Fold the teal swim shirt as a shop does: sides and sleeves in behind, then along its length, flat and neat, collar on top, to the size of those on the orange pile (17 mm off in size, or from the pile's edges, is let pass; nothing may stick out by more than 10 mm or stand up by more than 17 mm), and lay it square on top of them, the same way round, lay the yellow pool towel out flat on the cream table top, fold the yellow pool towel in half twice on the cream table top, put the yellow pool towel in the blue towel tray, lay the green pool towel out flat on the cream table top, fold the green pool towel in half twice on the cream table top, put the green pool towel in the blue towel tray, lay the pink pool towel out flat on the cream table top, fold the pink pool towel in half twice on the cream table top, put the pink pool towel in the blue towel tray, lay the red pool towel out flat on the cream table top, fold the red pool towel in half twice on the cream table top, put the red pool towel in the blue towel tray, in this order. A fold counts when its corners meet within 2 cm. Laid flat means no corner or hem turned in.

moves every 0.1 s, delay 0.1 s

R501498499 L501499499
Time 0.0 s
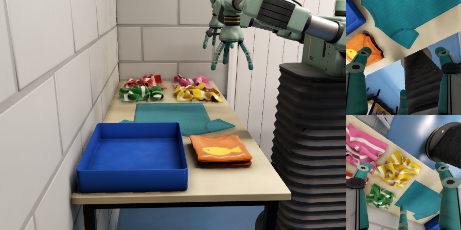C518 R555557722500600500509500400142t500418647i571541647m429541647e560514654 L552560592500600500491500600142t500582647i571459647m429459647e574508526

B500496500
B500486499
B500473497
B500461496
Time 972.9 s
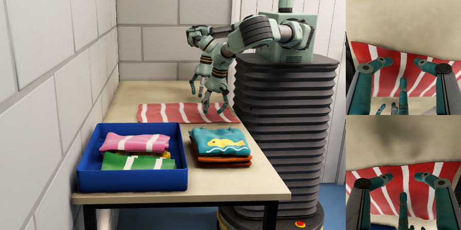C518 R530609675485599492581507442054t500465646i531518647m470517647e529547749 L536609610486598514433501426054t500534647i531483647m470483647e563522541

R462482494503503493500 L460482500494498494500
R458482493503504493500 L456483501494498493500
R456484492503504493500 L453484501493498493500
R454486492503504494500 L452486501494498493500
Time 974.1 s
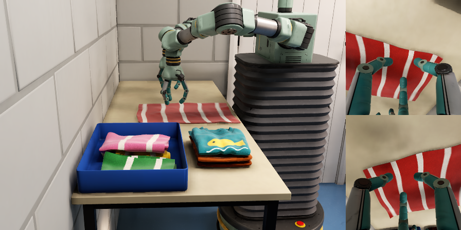C518 R491601669501600500577499436053t500465646i530517647m470517647e523536731 L495600610500600501436500423054t500534647i530483647m470483647e544515565

R469507495 L468507502
R472508495 L471507502
R475508495 L474508502
R478508496 L477508502
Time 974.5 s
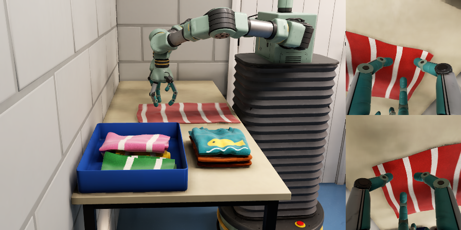C518 R480603667501600500577499436053t500465646i530517647m470517647e523537723 L484603611500600500436500423054t500534647i530483647m470483647e540519573

R481507497 L481507503
R486505498 L486505502
hold
hold
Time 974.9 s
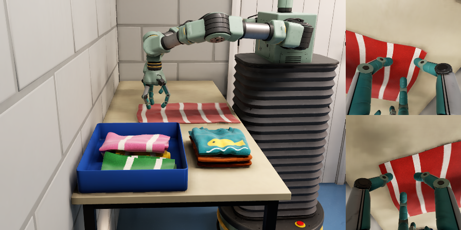C518 R473606665501600500577499436053t500465646i530517647m470517647e523539716 L477606611500600500436500423054t500534647i530483647m470483647e537523578

hold
hold
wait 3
L501498502
R503498501
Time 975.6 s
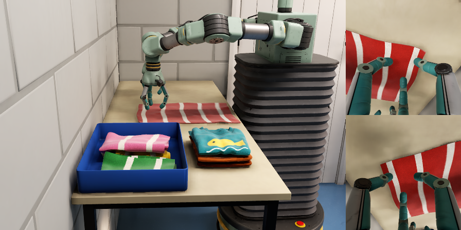C518 R472606665500600500577500436053t500465646i530517647m470517647e523539715 L476606611499600500436500423054t500534647i530483647m470483647e536524579

hold
R502498501
hold
L501499500
hold
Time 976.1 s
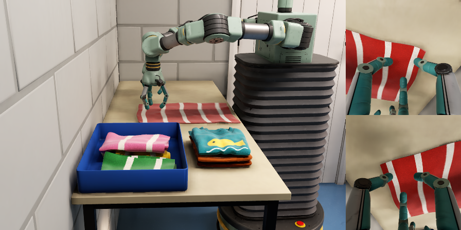C518 R472606665500600500577500436053t500465646i530517647m470517647e523539715 L476606612499600500436500423054t500534647i530483647m470483647e536524579

hold
R501499501 L501501502
R501500501 L501503503
R500500501 L501505503
R499501501 L501506503499500499500
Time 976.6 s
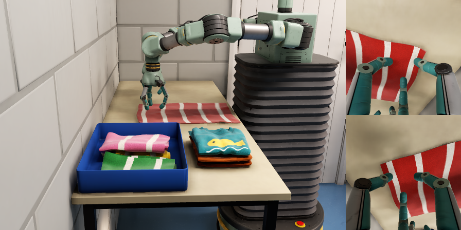C518 R472606665500600500577500436053t500465646i530517647m470517647e523539715 L476607612499600500436500423054t500534647i530483647m470483647e536524580

R498501501 L501508503
R498502501501501500500 L501509504
R497503502 L500510504
R497503502 L500510503
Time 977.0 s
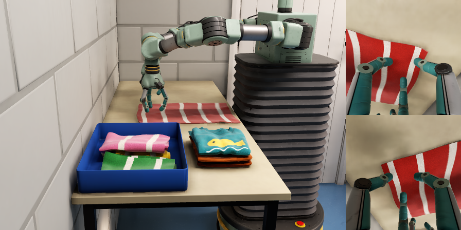C518 R471607665500600500577500436053t500465646i530517647m470517647e523539714 L476610613500600500436500423054t500534647i530483647m470483647e535526582

R496503502 L500511502
R496504502 L500512501
R495505502 L499513501
R495505502 L498513500
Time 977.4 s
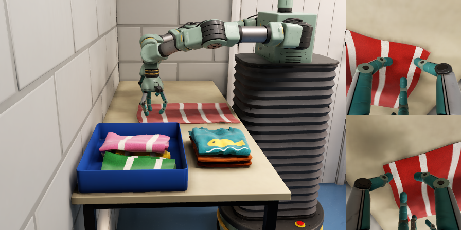C518 R469609666500600500576500435053t500465646i530517647m470517647e523540711 L475614614500600500436500423054t500534647i530483647m470483647e535529583

R494506502 L498514499
R494507503 L497514497
R494507503 L496512495
R495507503 L495509494
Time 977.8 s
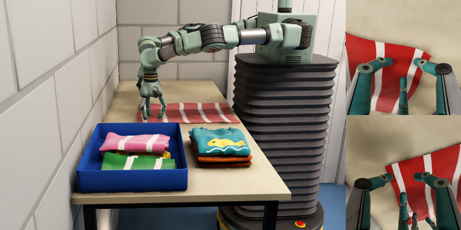C518 R467611666500600500576500435053t500465646i530517647m470517647e523542708 L474619613500600500436500423054t500534647i530483647m470483647e534533585

R496505502 L494505492
R498504502 L493501491
R499502502 L492500489
R500502502 L491500489
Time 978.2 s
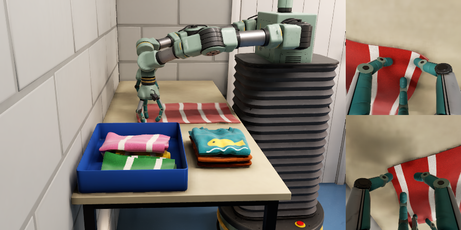C518 R465613667500600500576500435053t500465646i530517647m470517647e524543704 L471621610500600500436500423054t500534647i530483647m470483647e534536586

R500502502 L489500488
R500502502 L489499487
R500502502 L490499487
L492499489
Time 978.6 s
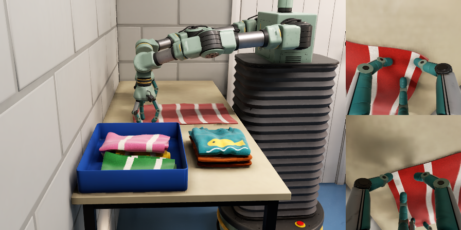C518 R464614667500600500576500435053t500465646i530517647m470517647e524544702 L467621606500600500436500423054t500534647i530482647m470482647e533539590

R502501501 L496498493
L499496495i499501500
R503500502 L502493499
L503490500i499501499
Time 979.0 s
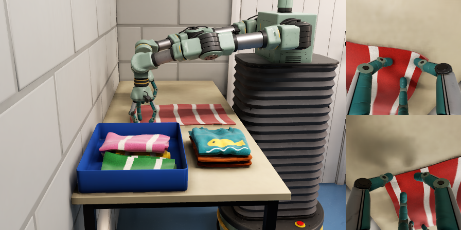C518 R463615667500600500576500435053t500465646i530517647m470517647e525545700 L465621604500600500436500423053t500534647i530482647m470482647e532541593

R503499503 L504488501500500500500
R503499502 L504489503
L505490504i501500500
R504499501 L506493505
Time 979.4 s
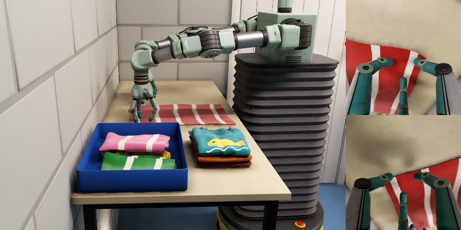C518 R463616667500600500576500435053t500465646i530517647m470517647e525545699 L465618604500600500436500423053t500534647i529483646m470483647e532539592

R504499502 L507494505
L507495506
L507495506
L507496506
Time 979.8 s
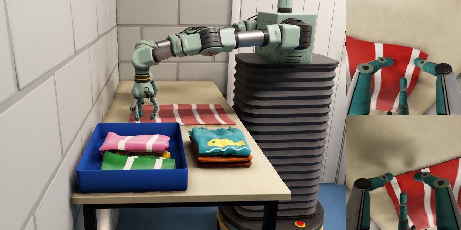C518 R463616667500600501576500435053t500465646i530517647m470517647e525545699 L466616606500600500436500423053t500534647i530483646m470483647e533537590

hold
L504498503
hold
hold
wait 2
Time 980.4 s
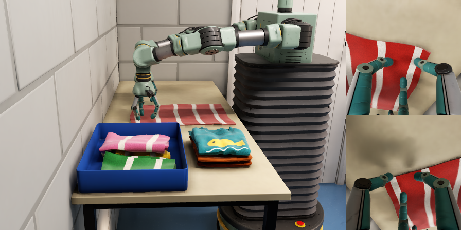C518 R463616667500600501576500435053t500465646i530517647m470517647e525545699 L467616607500600500436500423053t500534647i530483646m470483647e533536589

L504498501
hold
L504498501
hold
hold
